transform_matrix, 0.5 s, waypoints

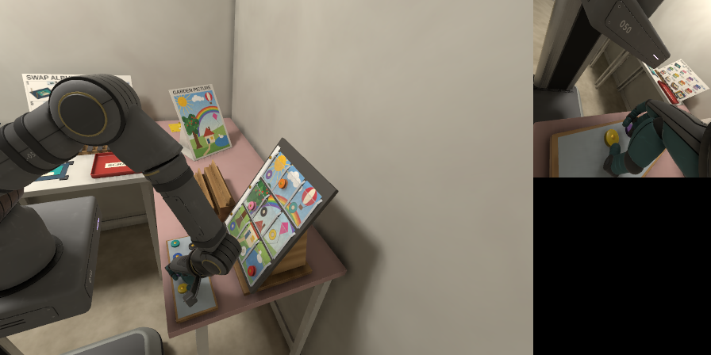R 349 -60 27, -1 1 -100, -57 82 2, 19, tips 14 17 91, 14 62 92, 5 36 62. Base. Camera 333 -450 611, 39 73 -56, 91 -40 11
matrix: -0.822 -0.569 -0.008 0.349 -0.569 0.822 0.014 -0.060 -0.001 0.016 -1.000 0.027; gripper: 0.019; thumb: 0.014 0.017 0.091; index: 0.014 0.062 0.092; middle: 0.005 0.036 0.062
base: 0.000 0.000 0.000

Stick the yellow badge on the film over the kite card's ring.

matrix: -0.822 -0.569 -0.013 0.346 -0.569 0.822 0.011 -0.061 0.004 0.017 -1.000 0.021; index: 0.014 0.061 0.091; middle: 0.005 0.036 0.063
